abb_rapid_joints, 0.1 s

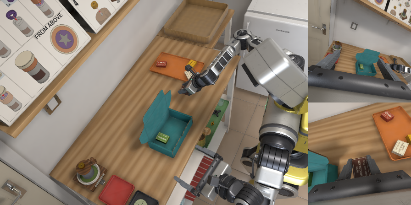R joints 80 40 -89 115 -143 83 85, 523 -139 100, 69 -7 -72, -11 -99 0, 41. L joints -1 59 78 137 -79 89 22, 294 363 393, 93 -30 -23, -26 -95 16, 110. Torso joints 428. Base. Camera 134 677 1203, 36 -49 -79, -90 -40 -16
T_ROB_R: MoveAbsJ [80.0,39.8,-88.8,115.2,-143.1,83.1,85.2], vmax, fine, tool0;
T_ROB_R: g_MoveTo 41.2;
T_ROB_L: MoveAbsJ [-0.6,58.6,77.5,137.2,-79.1,89.1,22.0], vmax, fine, tool0;
T_ROB_L: g_MoveTo 110.0;
Set_torso [427.7];
Set_base [0.0,0.0,0.0];

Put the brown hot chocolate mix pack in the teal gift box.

T_ROB_R: MoveAbsJ [80.8,30.6,-89.5,113.8,-142.5,89.6,91.1], vmax, fine, tool0;
T_ROB_R: g_MoveTo 36.2;
T_ROB_L: MoveAbsJ [-0.6,58.5,77.5,137.2,-79.0,89.1,21.9], vmax, fine, tool0;
